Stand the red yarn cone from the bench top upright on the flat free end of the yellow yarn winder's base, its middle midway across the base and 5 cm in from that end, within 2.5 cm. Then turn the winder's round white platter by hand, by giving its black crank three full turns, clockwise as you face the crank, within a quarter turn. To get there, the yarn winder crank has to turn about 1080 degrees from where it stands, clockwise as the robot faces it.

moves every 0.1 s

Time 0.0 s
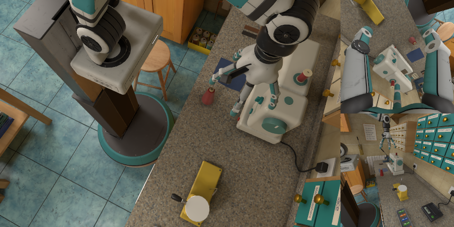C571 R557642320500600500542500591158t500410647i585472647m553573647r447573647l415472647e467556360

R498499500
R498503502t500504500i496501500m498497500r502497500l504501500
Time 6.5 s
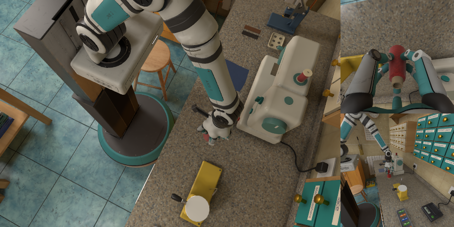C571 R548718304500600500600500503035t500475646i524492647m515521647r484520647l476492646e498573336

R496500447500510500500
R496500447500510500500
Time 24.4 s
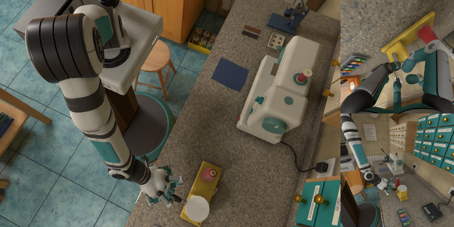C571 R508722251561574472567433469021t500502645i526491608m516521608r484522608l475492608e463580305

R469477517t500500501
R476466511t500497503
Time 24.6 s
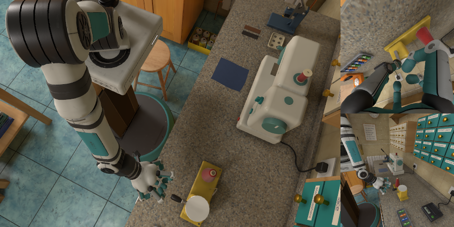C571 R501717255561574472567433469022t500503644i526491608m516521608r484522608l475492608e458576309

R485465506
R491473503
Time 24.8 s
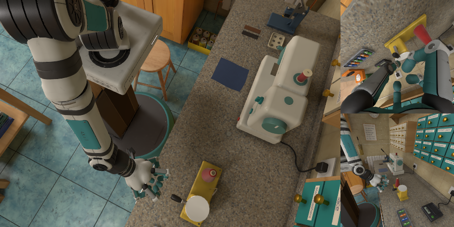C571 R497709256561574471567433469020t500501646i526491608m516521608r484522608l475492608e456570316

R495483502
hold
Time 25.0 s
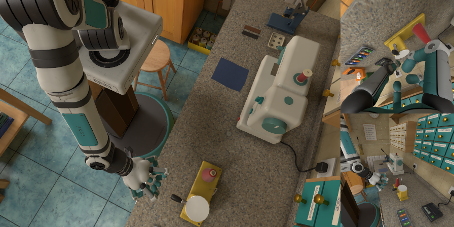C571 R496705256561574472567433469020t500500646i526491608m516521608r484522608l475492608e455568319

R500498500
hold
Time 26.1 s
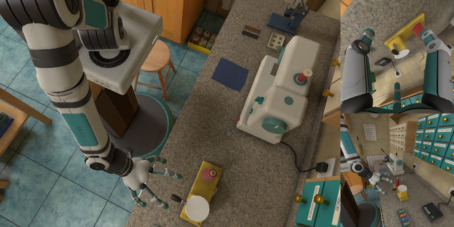C571 R496705256561574472567433469153t500414648i580474648m550568648r451568648l420474648e455568319

Rt500497499i504499499
hold
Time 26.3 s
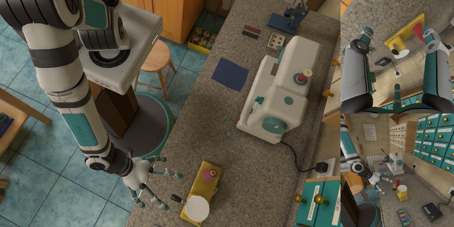C571 R496705256561574472567433469158t500411647i586472647m552572647r447572647l416473647e455568320

hold
hold
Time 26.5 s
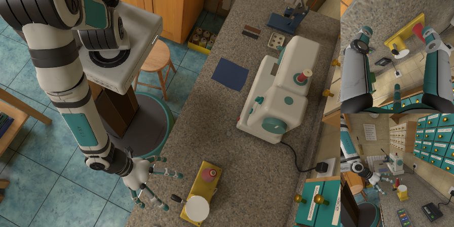C571 R496705256561574472567433469158t500410646i585472647m553573647r447573647l415472646e455568320

hold
hold
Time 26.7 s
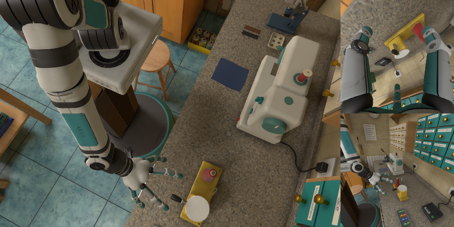C571 R496705256561574472567433469158t500410646i586472646m553573647r447573647l415472646e455568320

hold
hold
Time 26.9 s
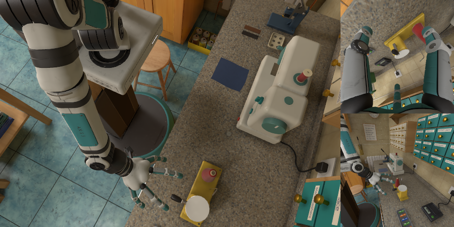C571 R496705256561574472567433469158t500410646i586472646m553573647r447573647l415472646e455568320

hold
hold
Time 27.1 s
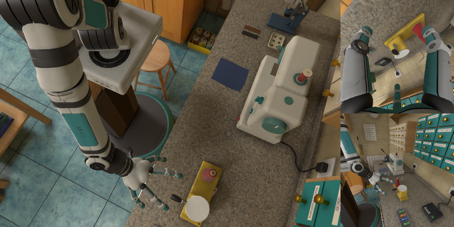C571 R496705256561574472567433469158t500410646i586472646m553573647r447573647l415472646e455568320

done
